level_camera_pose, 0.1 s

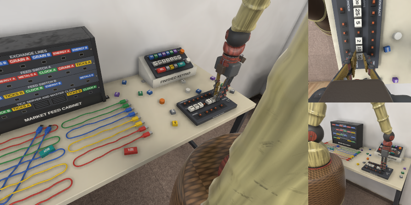R 317 513 671, -1 100 -1, -51 0 86, 21. Base. Camera 570, 2 65 76, 100 -3 0
R579628418499600499449500586021 B500500500

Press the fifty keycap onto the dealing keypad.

R579630418499600499449500586015
